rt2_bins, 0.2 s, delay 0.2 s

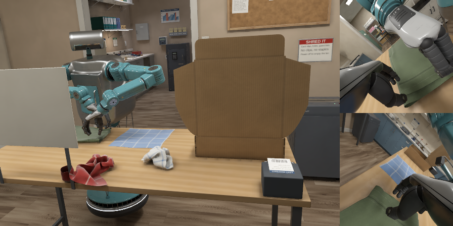R 293 274 53, 0 -1 -100, -32 95 -1, 38, tips 15 20 124, 21 73 125, 4 73 125. L 398 324 53, 3 -6 -100, -49 87 -7, 38, tips 15 -20 124, 21 -73 126, 4 -74 125. Base. Camera 1342 1500 536, -78 -56 -27, -56 82 -7

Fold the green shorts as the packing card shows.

0 128 126 117 128 128 128 154 128 128 128 128 128 128 128 128 128 128 126 117 128 128 128 153 128 128 128 128 128 128 128 128 128 128 128 128
